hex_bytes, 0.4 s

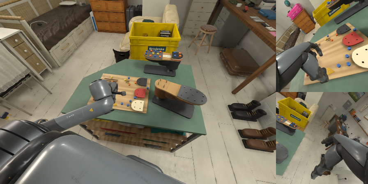R 477 83 229, 0 100 0, 36 0 93, 96, tips 17 -13 122, 29 106 123, 6 107 125, -18 107 121. L -139 522 371, 1 100 1, 8 1 -100, 27, tips 17 -16 108, 27 -75 109, 6 -44 75, -13 -40 67. Base. Head 21 53. Camera 1364, 0 79 61, 100 0 0

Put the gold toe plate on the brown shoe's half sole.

8008008008008008000008008008008008008008008008008008008006127DDAD47E07E5749B9C800800800800800800800800800800800800800800800800800
